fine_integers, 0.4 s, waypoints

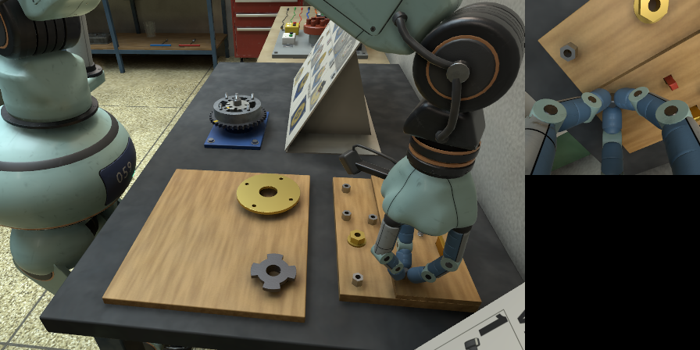R 572 -293 902, -1 0 -100, 89 45 -1, 5, tips 0 -10 147, 9 5 148, -10 5 148. Base. Camera 443 -610 1246, -11 82 -57, 99 11 -3
57221,-29268,90170,-16375,-26693,21,519,0,-1036,14729,909,515,14773,-966,522,14767,0,0,0

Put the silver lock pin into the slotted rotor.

57205,-29279,90961,-16353,-26700,20,0,0,-889,14590,509,315,14473,-666,321,14467,-23,2,-2
